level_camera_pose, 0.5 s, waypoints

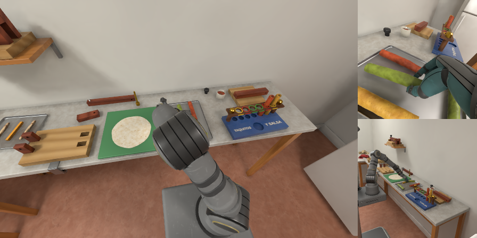R 24 577 500, -8 88 46, 98 0 17, 10, tips 12 24 105, 13 56 105, 5 36 57. Base. Head -10 50. Camera 630, 0 77 64, 100 0 0
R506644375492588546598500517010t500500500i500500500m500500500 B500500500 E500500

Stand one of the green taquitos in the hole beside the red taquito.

R506622377492588546598500517000t500505499i501495499m500500499
